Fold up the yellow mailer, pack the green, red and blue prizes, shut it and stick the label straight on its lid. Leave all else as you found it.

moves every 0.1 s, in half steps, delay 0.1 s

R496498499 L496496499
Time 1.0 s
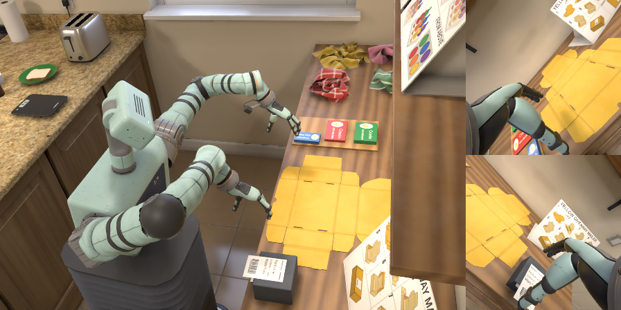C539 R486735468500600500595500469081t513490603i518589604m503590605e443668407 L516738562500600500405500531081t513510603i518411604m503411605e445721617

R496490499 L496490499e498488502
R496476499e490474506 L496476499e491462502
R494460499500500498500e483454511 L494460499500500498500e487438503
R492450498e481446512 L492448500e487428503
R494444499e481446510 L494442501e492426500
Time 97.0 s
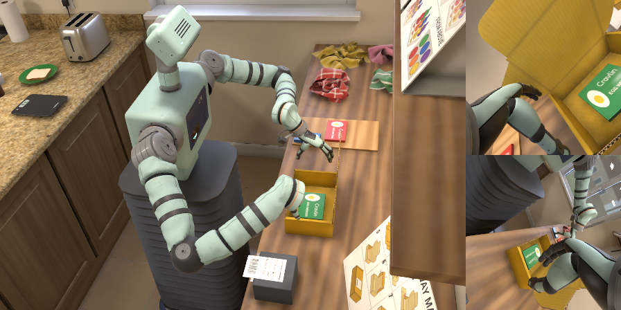C539 R517743474526597502495500600032t513517604i518562605m504561605e446723426 L542761551500600500403500525081t512515601i518406601m503405603e520725629

L536496600
L538496599500500500500
L537496598
L537496598500502500500
L537496598
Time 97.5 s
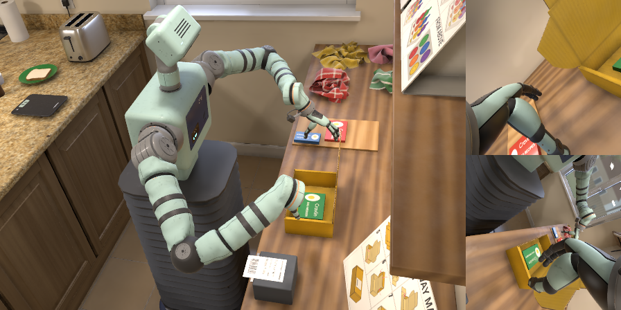C539 R517743474526597502495500600032t513517604i518562605m504561605e446723426 L553760581500600500404500526081t512515601i518406601m503405603e506713659

L539498595
L543504594
L546512591
L551518587
L555524584502502499500
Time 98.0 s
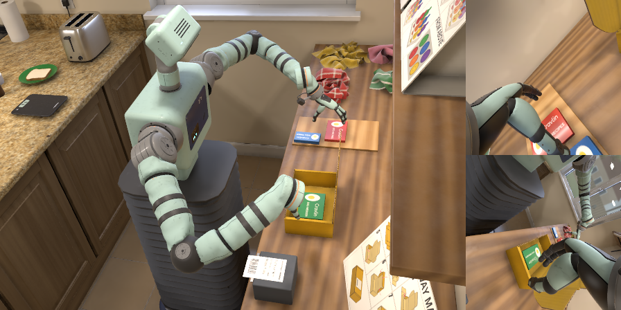C539 R517743474526597502495500600032t513517604i518562605m504561605e446723426 L565763605500600500404500527081t512515601i518406601m503405603e497704668

L546534570
L533548551e505516495
L519542530
L507518510
hold
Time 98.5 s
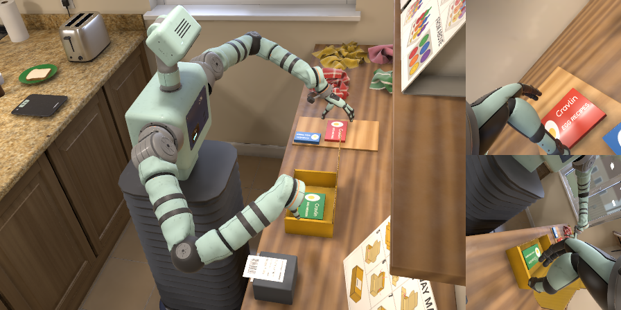C539 R517743474526597502495500600032t513517604i518562605m504561605e446723426 L575773620499600500404499527081t512515601i518406601m503405603e496706669

hold
hold
hold
L498496499
L497496497
hold
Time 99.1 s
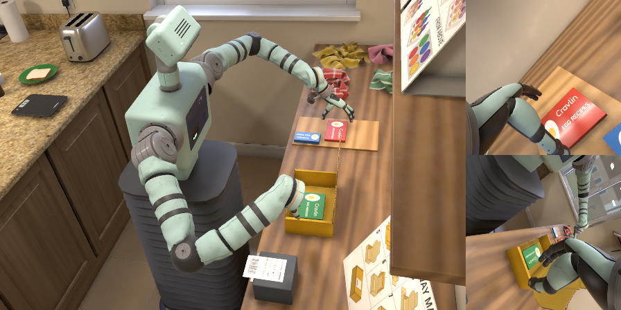C539 R517743474526597502495500600032t513517604i518562605m504561605e446723426 L575773619500600500404500527081t512515601i518406601m503405603e496706669

hold
hold
L497522497
L496548493
L496546495
L498534499
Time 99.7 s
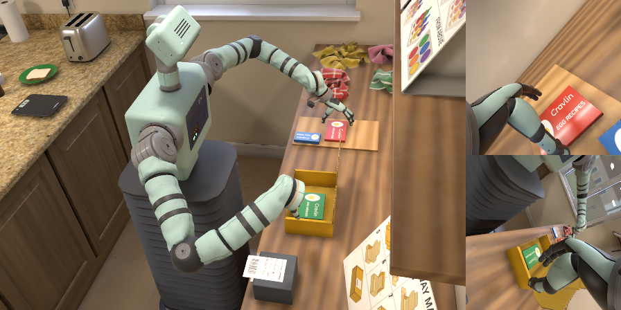C539 R517743474526597502495500600032t513517604i518562605m504561605e446723426 L574780618500600500404500527081t512515601i518406601m503405603e497712667

L496528501
L496526499
L498514499
hold
hold
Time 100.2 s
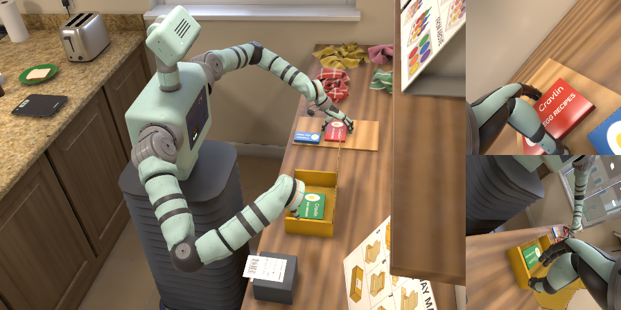C539 R517743474526597502495500600032t513517604i518562605m504561605e446723426 L574786618500600500404500527081t512515601i518406601m503405603e497715666

hold
Lt500495503i500504503m500506503
Lt500490504i500509505m500511503
Lt500488504i500512504m500512503
Lt500489502i500512502m501513502
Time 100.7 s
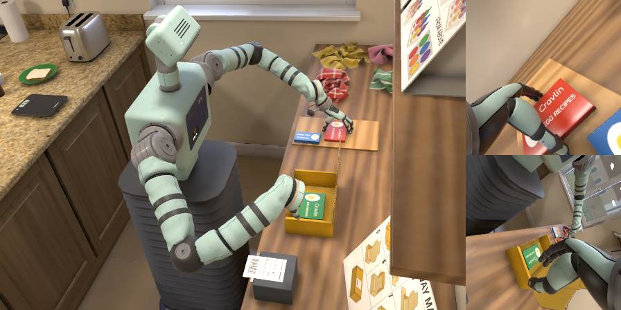C539 R517743474526597502495500600032t513517604i518562605m504561605e446723426 L574786618501600500404501527081t512510603i518411604m503407604e497715666

Lt500504499i500506500
Li500499500m501507501
Lm500507501
hold
hold
hold
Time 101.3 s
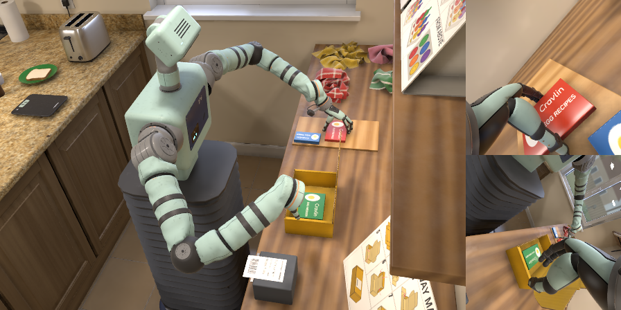C539 R517743474526597502495500600032t513517604i518562605m504561605e446723426 L575786618501600500404501527081t512512603i518415605m503412604e497715666

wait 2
Lt501498501i500502501m500502501
Lt501492502i500506501m500505501
Lt500485504i500510502m500507502
Lt500483503i500512501m500509501
L497496503t500484503
L497482503t501485503i499512501m500510501
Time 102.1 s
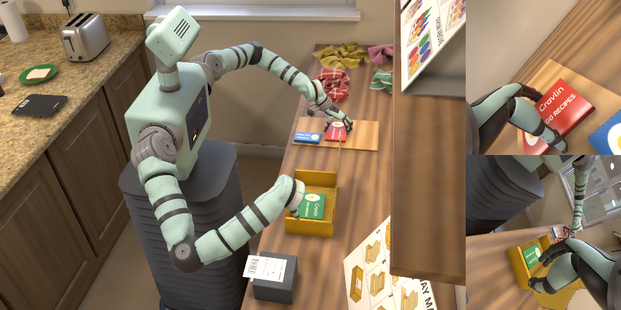C539 R517743474526597502495500600032t513517604i518562605m504561605e446723426 L574786618501600500404501527079t512507604i518417606m503414605e497715666

L496450501t501484502i499515501
L496412499t501484503i499514501
L487398485
L471406462
L456430439
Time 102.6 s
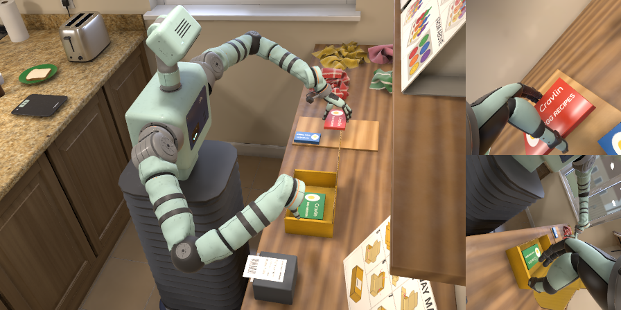C539 R517743474526597501495500600032t513517604i518562605m504561605e446723426 L573768616500600500404500527077t513508604i518419605m503418606e496705669

L445460422
L442478410498498501500
L445488405
L448492402
L452496401
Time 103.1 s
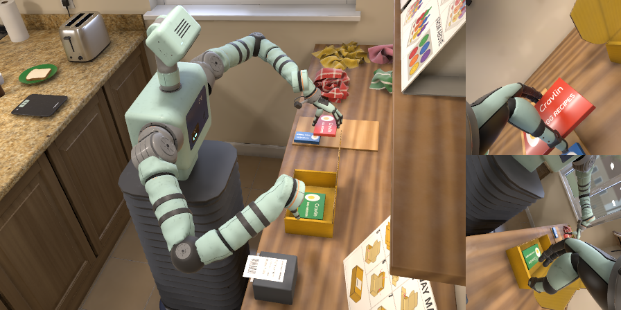C539 R517743474526597501495500600032t513517604i518562605m504561605e446723426 L557760590500600500403500526077t513508604i518419605m503418606e502708664

L455496398
L457498398500500500500
L458500400500498500500
L456498400
L458498400
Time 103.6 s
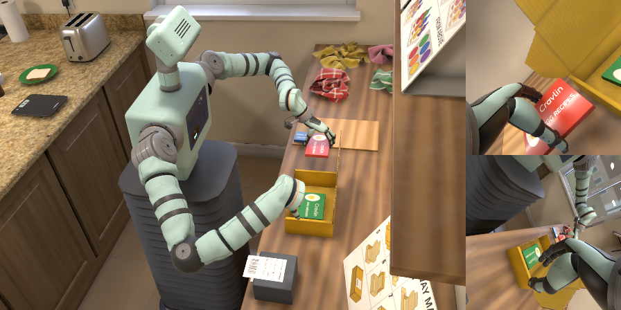C539 R517743474526597501495500600032t513517604i518562605m504561605e446723426 L547761564500600500403500525077t513508604i518419605m503418606e513719648

L462500399
L466500399
L471500402
L474500407498498501500t499482503m501504500e514508401
L478500413
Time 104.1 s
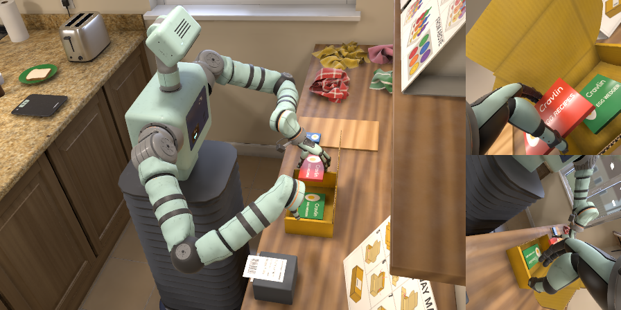C539 R517743473526597502495500600032t513517604i518562605m504561605e446723426 L538762536500600500403500525077t513508604i518419605m503418606e522727619

L481508422
L483518432
L489516451
L495506481t501484503
hold
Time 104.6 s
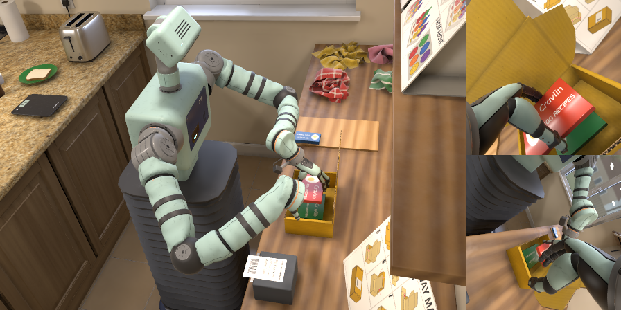C539 R517743473526597502495500600032t513517604i518562605m504561605e446723426 L534765517500600500403500524077t512507604i518418605m504417605e522729598

hold
hold
hold
hold
L499498504
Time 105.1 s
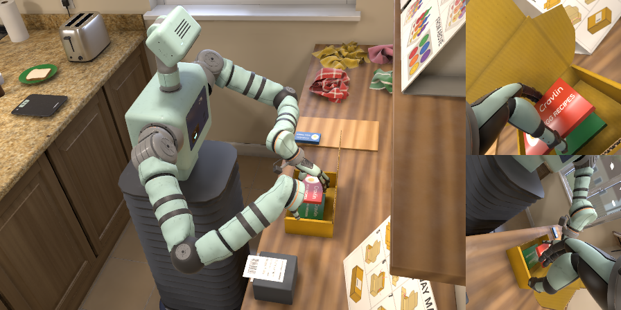C539 R517743473526597502495500600032t513517604i518562605m504561605e446723426 L535765518500600500403500524077t512508604i518419605m504417605e522729598

L500498506
hold
hold
Lt502483503m500504500
L499502502
L499528502
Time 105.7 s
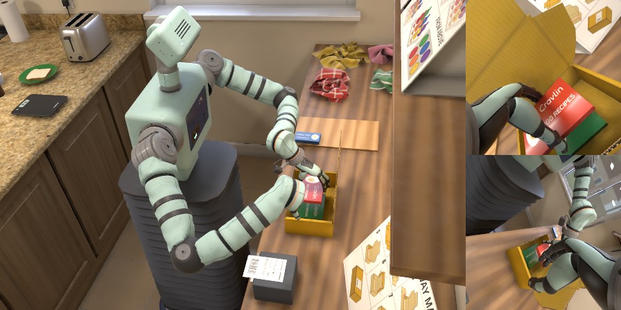C539 R517743473526597502495500600032t513517604i518562605m504561605e446723426 L535766518500600499403500524077t512508604i518419605m503417605e522729598

L499556502
L501564502500500500500
L499560502
L499542502e494508500
L499522502
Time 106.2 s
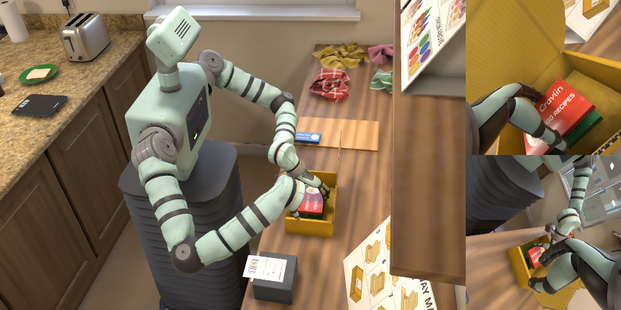C539 R517743473526597502495500600032t513517604i518562605m504561605e446723426 L535780518500600500403500524077t513507604i518418605m503417605e518735599

L499508502
Lt500484503i500514502
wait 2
Lt500492502i500507501m500502500
Lt500499500i500500499m500499500
Lt500501500i500499500
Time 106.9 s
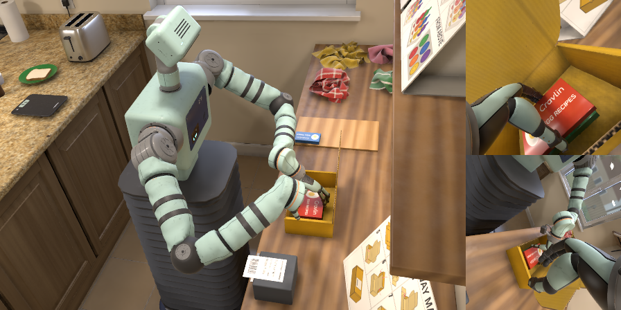C539 R517743473526597502495500600032t513517604i518562605m504561605e446723426 L535783518500600500403500524078t513508604i518418606m503417605e518735599

Li500498500m500498500
Lt500501499i500498500m500498500
Lt500502499i500498500m500497500
Lt500506497i500493498m500493499
Lt500504498m500493499
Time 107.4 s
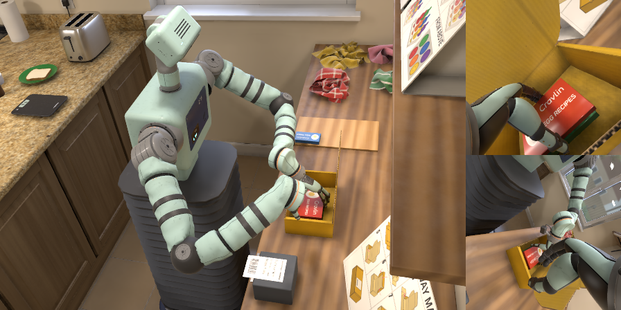C539 R517743473526597502495500600032t513517604i518562605m504561605e446723426 L535783518500600500403500524081t513510603i518415605m503415605e518735599

Lt499502499
hold
L499472502
L497428503
L497404513500504500500
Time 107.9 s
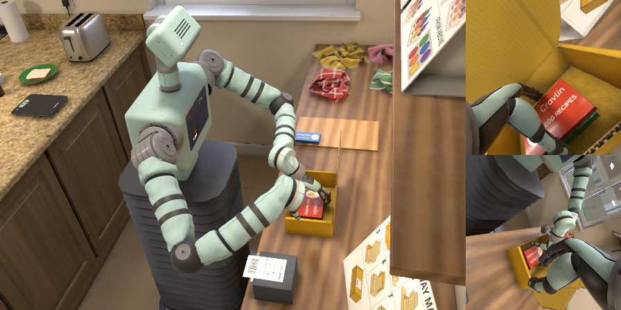C539 R517743473526597502495500600032t513517604i518562605m504561605e446723426 L535779518500600500403500524081t512513602i518409603m503408604e519733599

L503406532500510500500
L510430559502520499500
L516466587502530499500e512468604
L519488605500538500500
L520492609501540502500
